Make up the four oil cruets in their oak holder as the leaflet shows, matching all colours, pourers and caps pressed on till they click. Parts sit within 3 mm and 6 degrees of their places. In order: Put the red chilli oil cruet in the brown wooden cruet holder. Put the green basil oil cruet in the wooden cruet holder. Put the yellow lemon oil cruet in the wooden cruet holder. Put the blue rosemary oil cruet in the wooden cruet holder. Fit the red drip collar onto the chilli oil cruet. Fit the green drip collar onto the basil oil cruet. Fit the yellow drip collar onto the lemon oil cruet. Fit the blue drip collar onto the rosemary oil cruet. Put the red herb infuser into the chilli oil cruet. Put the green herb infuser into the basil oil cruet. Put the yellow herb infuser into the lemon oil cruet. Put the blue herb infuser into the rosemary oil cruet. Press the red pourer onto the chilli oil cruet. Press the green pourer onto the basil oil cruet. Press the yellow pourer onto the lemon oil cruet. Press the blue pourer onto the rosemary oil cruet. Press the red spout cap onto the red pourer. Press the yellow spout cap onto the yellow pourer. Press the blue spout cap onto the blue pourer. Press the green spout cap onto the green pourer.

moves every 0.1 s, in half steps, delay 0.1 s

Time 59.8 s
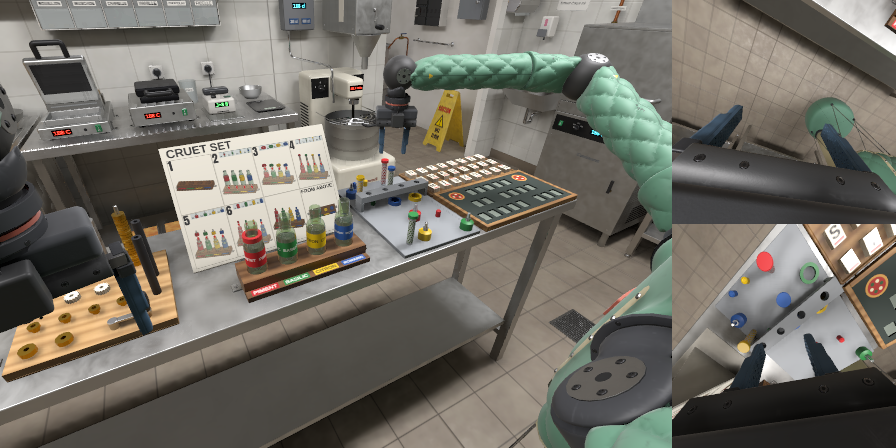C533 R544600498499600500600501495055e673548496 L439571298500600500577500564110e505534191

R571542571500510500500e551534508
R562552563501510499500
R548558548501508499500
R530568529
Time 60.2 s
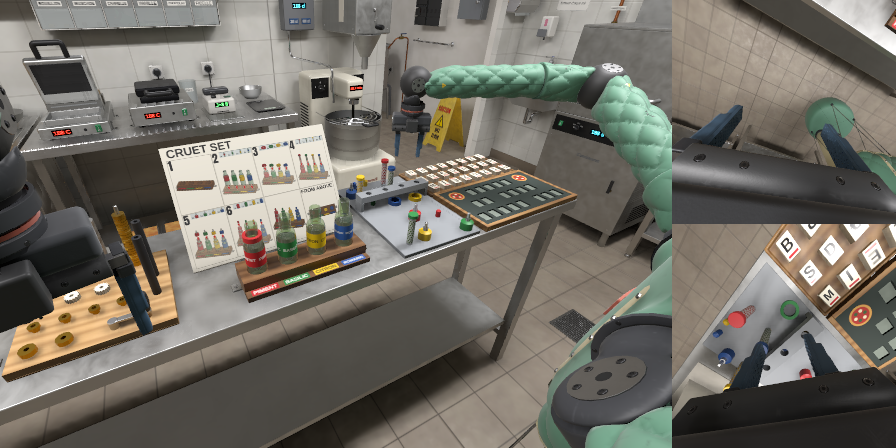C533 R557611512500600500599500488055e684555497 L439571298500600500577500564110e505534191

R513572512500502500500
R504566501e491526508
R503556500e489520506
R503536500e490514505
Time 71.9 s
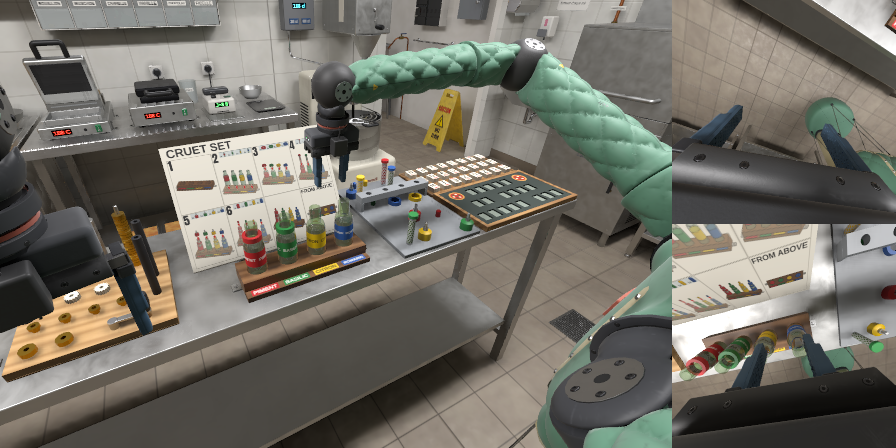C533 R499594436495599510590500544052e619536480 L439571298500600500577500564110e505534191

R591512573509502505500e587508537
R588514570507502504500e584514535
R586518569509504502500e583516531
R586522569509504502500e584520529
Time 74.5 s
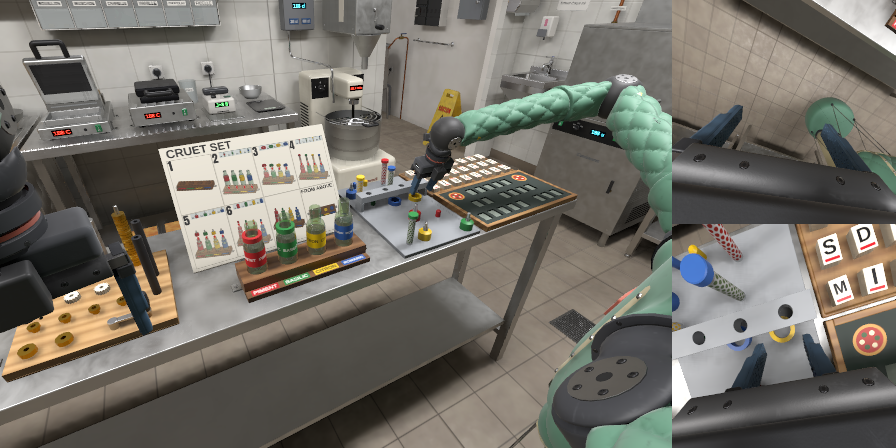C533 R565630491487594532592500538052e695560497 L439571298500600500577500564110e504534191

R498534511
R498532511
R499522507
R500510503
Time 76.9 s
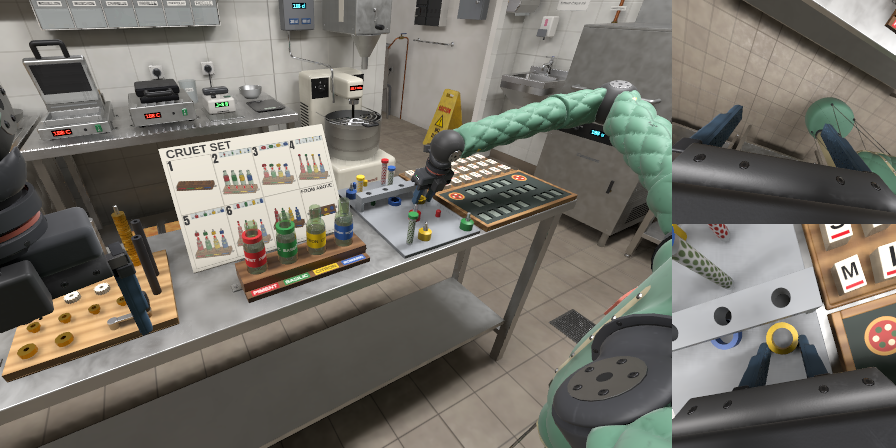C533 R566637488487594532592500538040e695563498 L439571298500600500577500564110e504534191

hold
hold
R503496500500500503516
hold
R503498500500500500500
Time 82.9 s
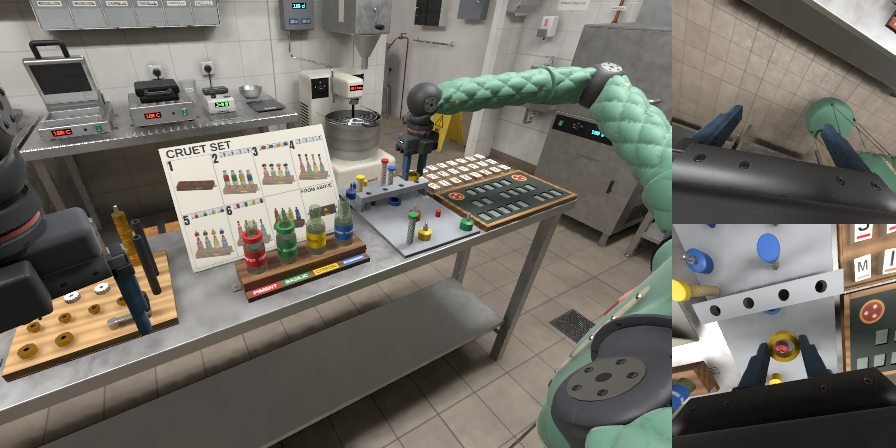C533 R550610477498600505589500545041e674548496 L438571298500600500577500564110e504534191

R426456429506500505500e408462486
R425460428506498505500e404464482
R425462428506498505500e404466479
R422464425507500504500e398466473
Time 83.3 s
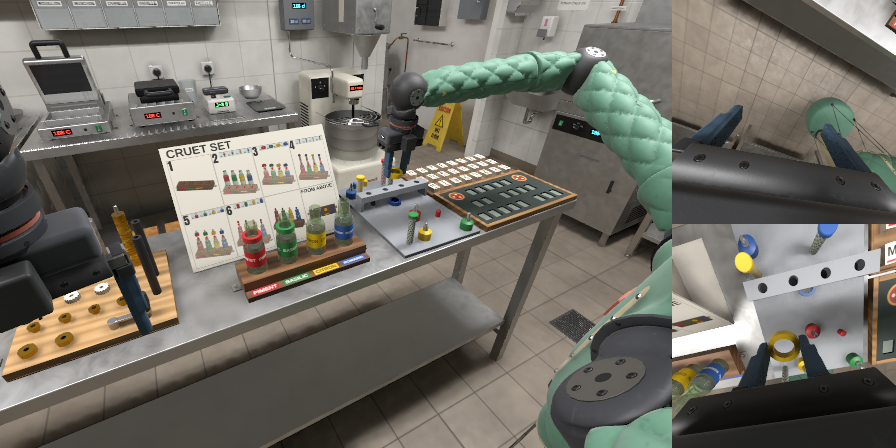C533 R534601462495599510589500546041e656539492 L439571298500600500577500564110e505534191

R422468425507500504500e398468468
R422470425507500504500e399468463
R422472425507500507500e399472461
R422474425507500507500e400474456
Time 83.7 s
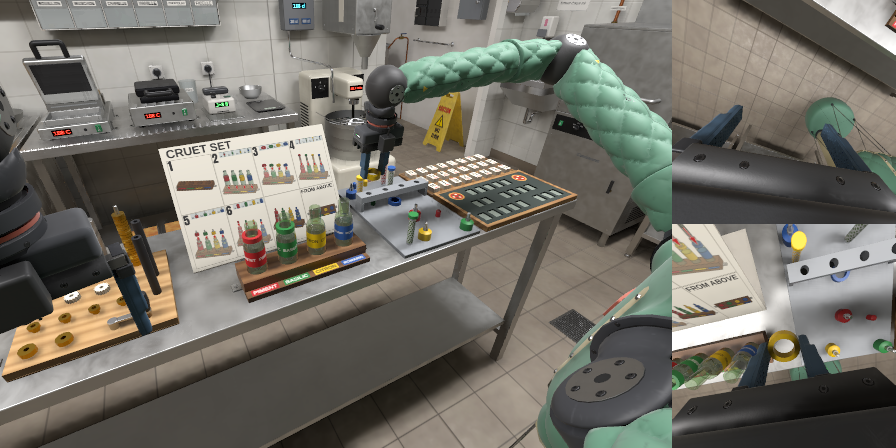C533 R517595446493599515589499546041e636531484 L439571298500600500577500564110e505534191

R422478425506500505500e398478452
R420482424507500504500e396482448
R422488425509500505500e398486446
R429500432e406494449
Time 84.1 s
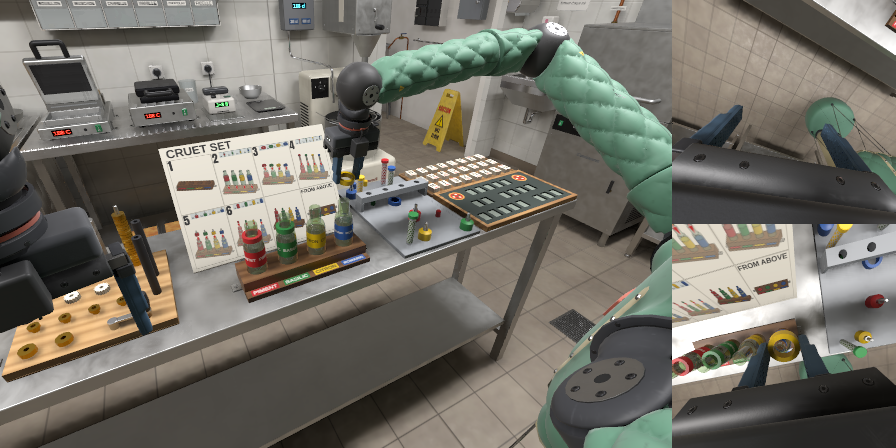C533 R500591430490597521589499546041e616526474 L439571298500600500577500564110e505534191

R438508440506500505500
R459522458
R477532474
R491530489
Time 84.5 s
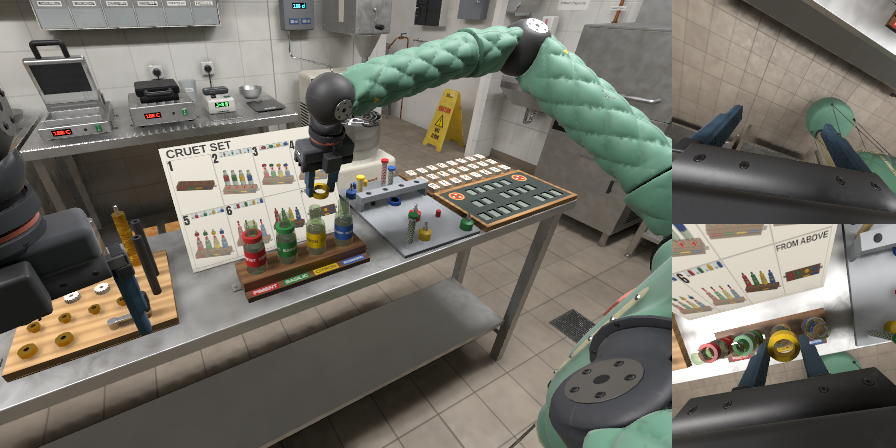C533 R488595419488596524589500545041e604527467 L439571298500600500577500564110e505534191

R500518497
R503508500
hold
hold
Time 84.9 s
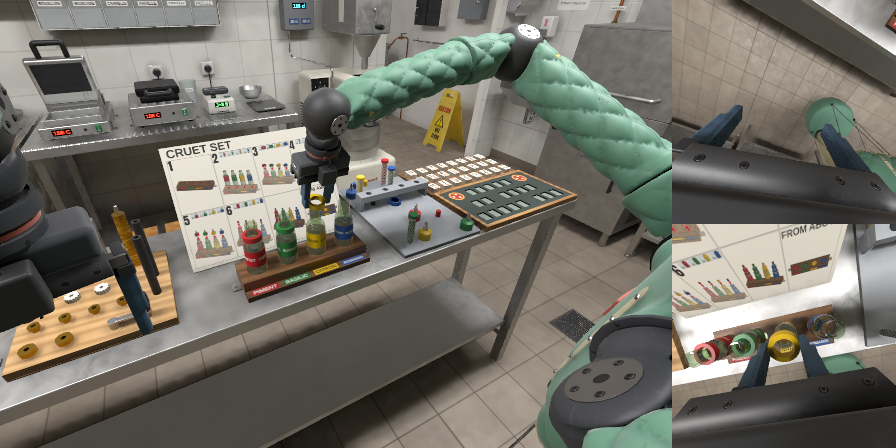C533 R487599418487596524589500546041e603528467 L439571298500600500577500564110e505534191

hold
R503504500501500501500
R503510500
R502508504
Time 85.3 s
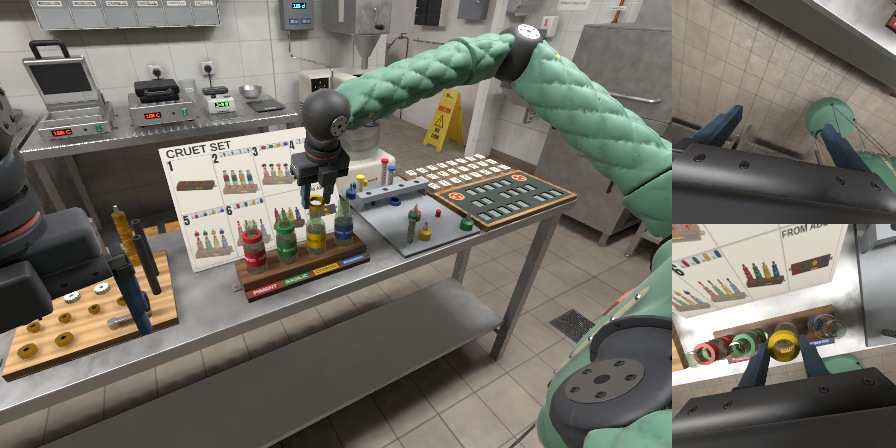C533 R487600418487596525589500546041e603529467 L439571298500600500577500564110e505534191

R498502509499500499500
R499500507485500492500
R502502504472498486500
R503502503466500484500
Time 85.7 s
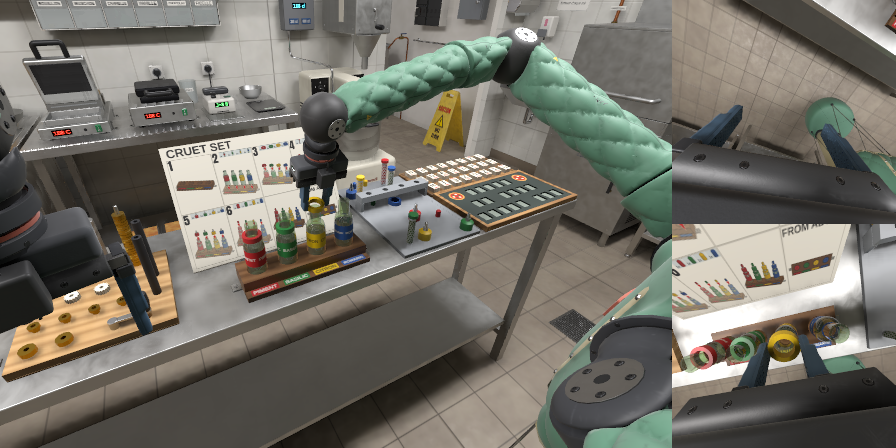C533 R486601419491598518589500546041e602534470 L439571298500600500577500564110e505534191

R503502500468500485500
R504500498480500490500e483534507
hold
hold
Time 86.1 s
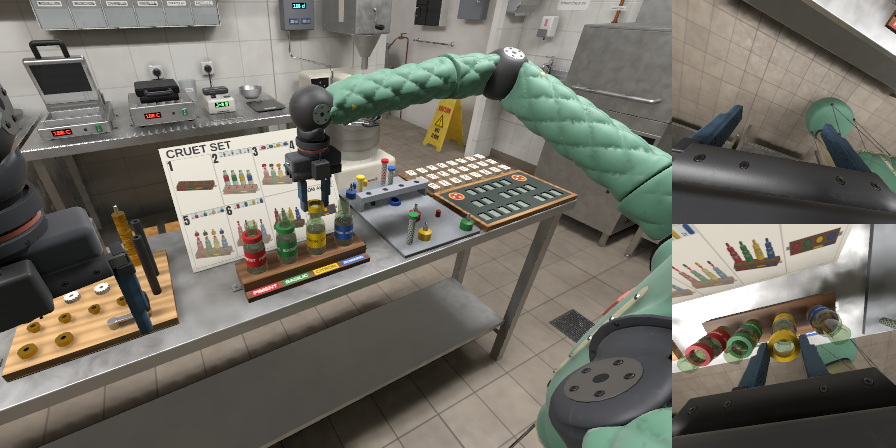C533 R486602420500600500589500546041e601540473 L439571298500600500577500564110e505534191

hold
R503498500
R503500500
R503512500
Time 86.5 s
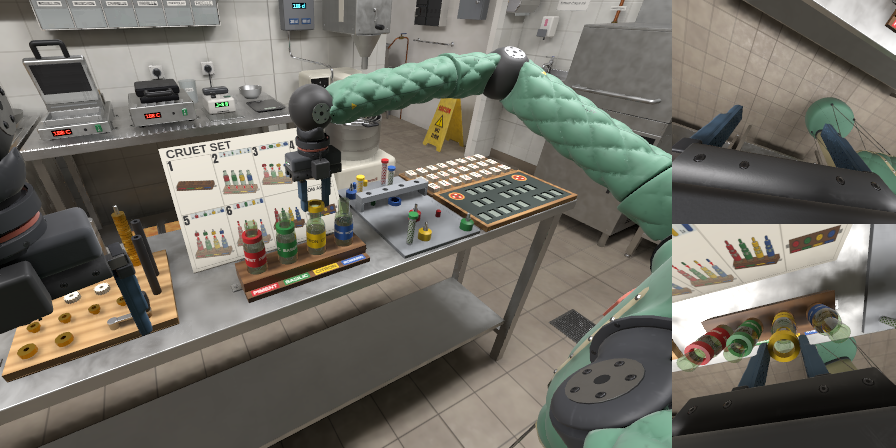C533 R486602419500600500589500546041e601540473 L439571298500600500577500564110e505534191

R504524498
R504532498
R503530500
R503522500
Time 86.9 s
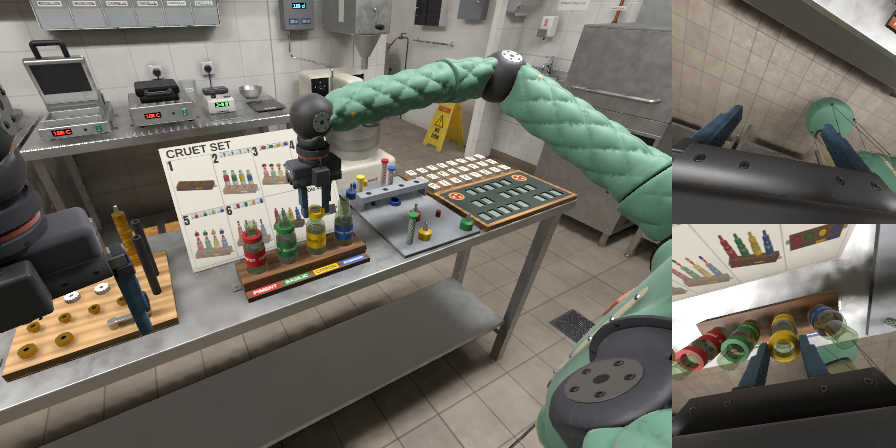C533 R486608419500600500589500546041e601543474 L439571298500600500577500564110e505534191

R503512500500500500514
R504504498
hold
hold
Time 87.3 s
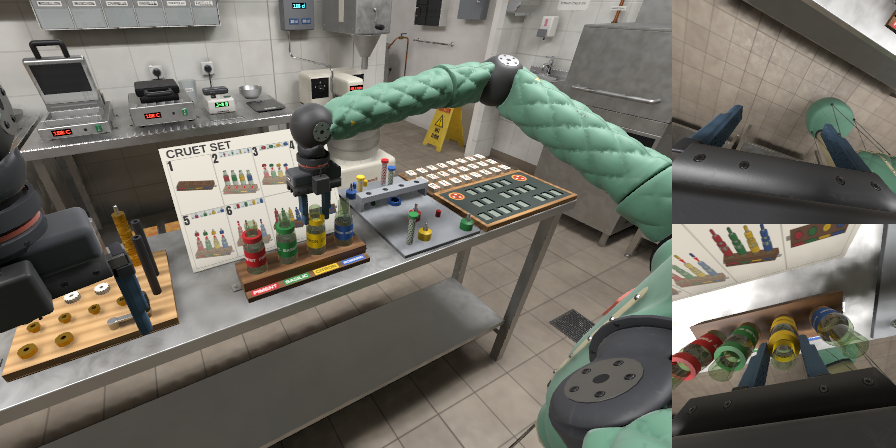C533 R486611419500600500589500546054e600544474 L439571298500600500577500564110e505534191

R501498501
hold
hold
hold
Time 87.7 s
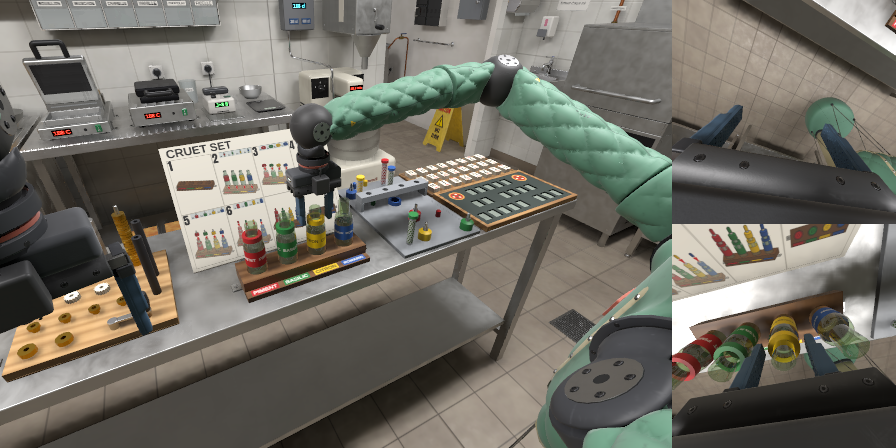C533 R486611419500600500589500546055e600544474 L439571298500600500577500564110e505534191

R504482498e491494492
R504466498e494486489
R506444502e499478489
R512432508501500501500
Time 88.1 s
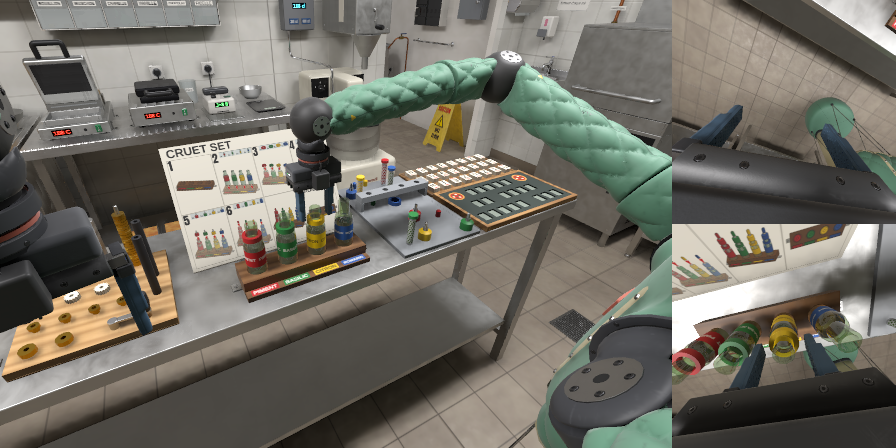C533 R486605419500600500589500546055e601540473 L439571298500600500577500564110e505534191

R528434525506500502500
R549452547510500506494
R566476567515500508500
R580494579516500509500e580488534
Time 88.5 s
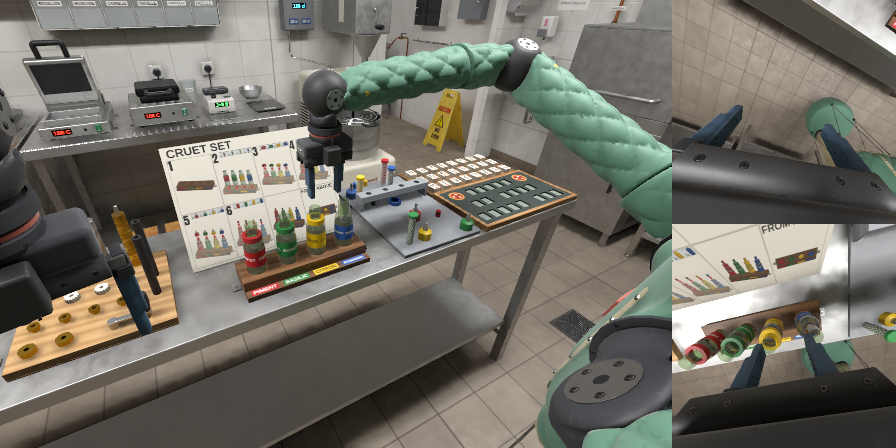C533 R495595428496600507589500546049e613535477 L439571298500600500577500564110e505534191

R584506583517500507500e586490533
R581514580517500507500e583500533
R580522579517500507500e583508533
R578526578516500509500e583512531
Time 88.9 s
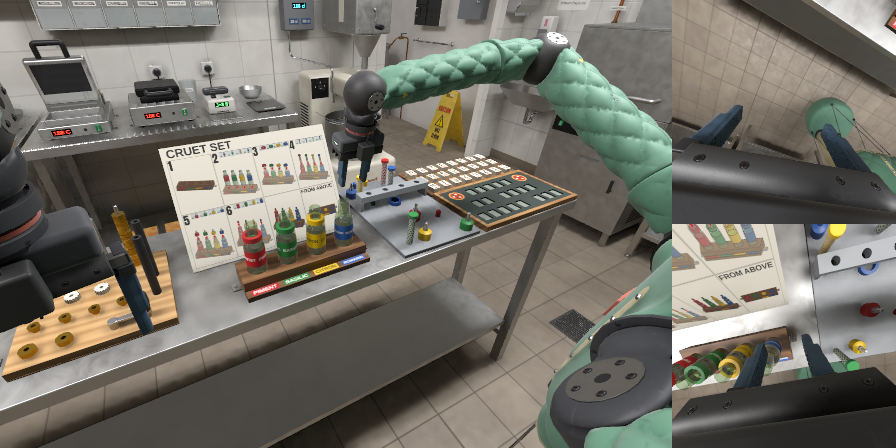C533 R512598446490598519589500546049e634533485 L439571298500600500577500564110e505534191

R580532579516500509500e585518530
R580534579517500507500e584520526
R577536576517500507500e581526524
R577542576516502509500e582530522
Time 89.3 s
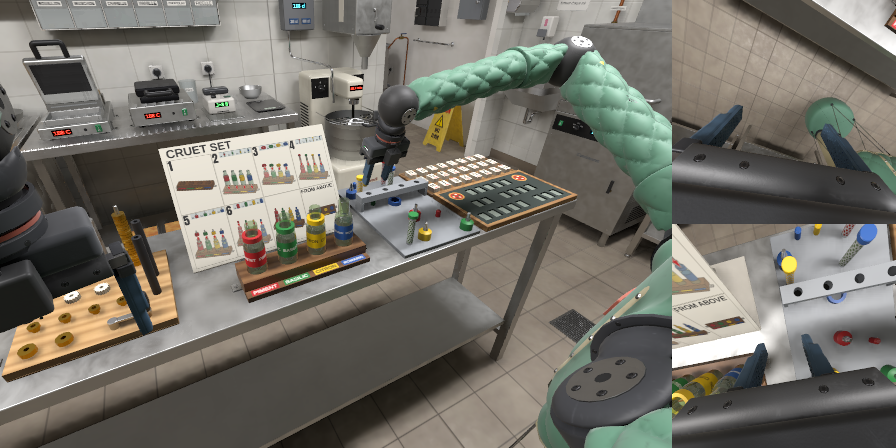C533 R528606462484594531589500546049e654537491 L439571298500600500577500564110e505534191

R577546573515502508500e581534521
R572548569515500508500e575536518
R565552563513500506500
R556554555513500506500
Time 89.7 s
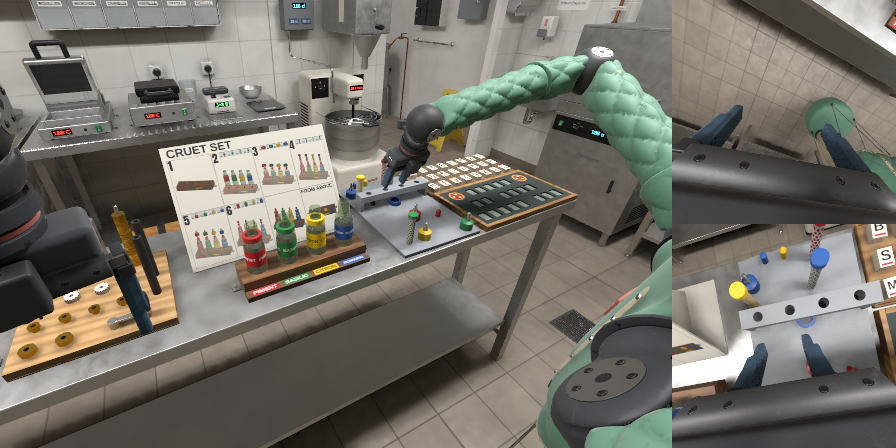C533 R542617477479589540589501546049e672544495 L439571298500600500577500564110e505534191

R540552539510500504500
R525546523506500502500
R512534508
R506522502
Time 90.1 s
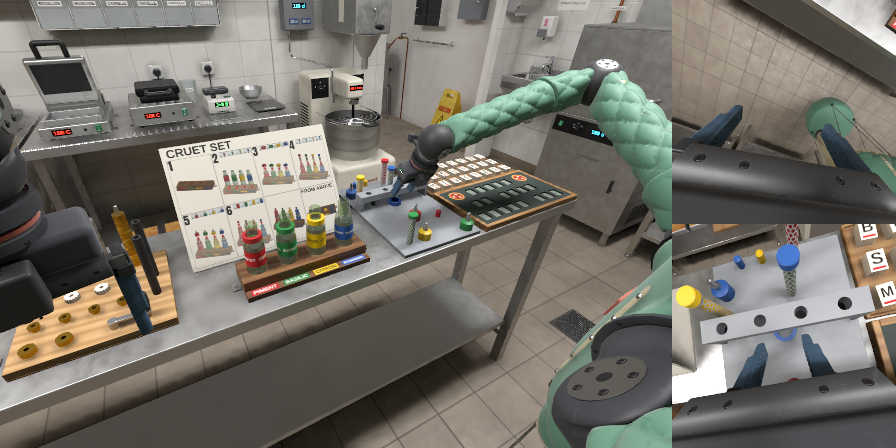C533 R548627483477586544589500546049e678551497 L439571298500600500577500564110e504534191

hold
R503502500
hold
hold
R500506506e489500501
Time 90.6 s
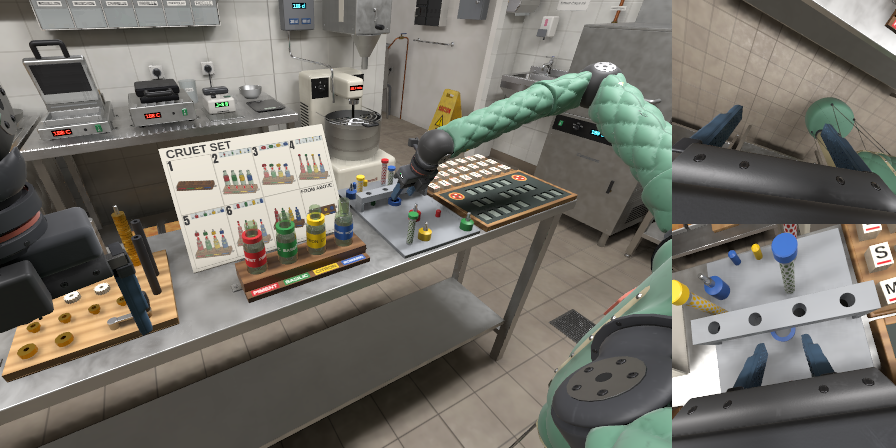C533 R548628483477586545589500546049e678552497 L439571298500600500577500564110e505534191

R498514509
R496518510
R498520511
R498520511
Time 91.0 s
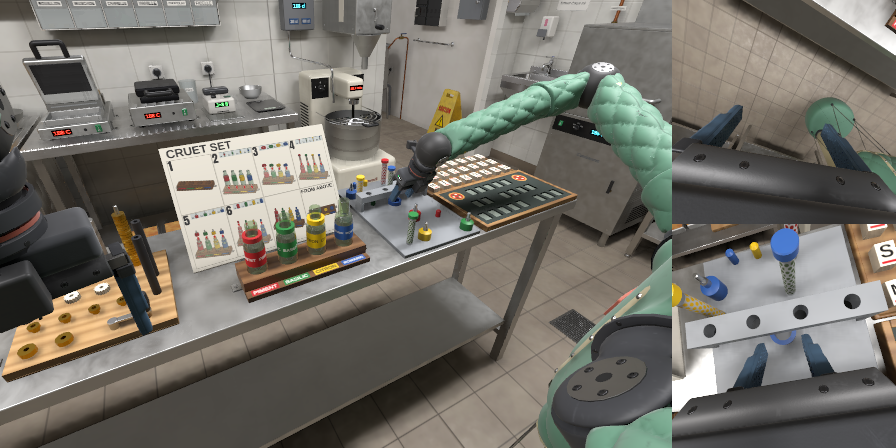C533 R547632485477586545589500546049e677553497 L439571298500600500577500564110e504534191

R496518510
R498512509
R499508507
R502506504
